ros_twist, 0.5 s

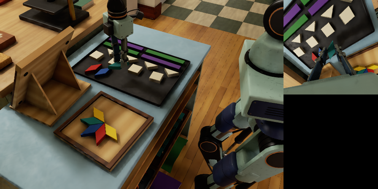R 519 -82 95, 1 0 -100, -81 59 -1, 31. Base. Camera 253 678 689, 17 -70 -70, -97 -23 0

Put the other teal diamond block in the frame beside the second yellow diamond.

twist: {linear: {x: -0.125, y: 0.234, z: -0.001}, angular: {x: 0.01, y: -0.01, z: -0.52}}
gripper: {position: 0.027}
cmd_vel: {linear: {x: 0.000, y: 0.000}, angular: {z: 0.000}}
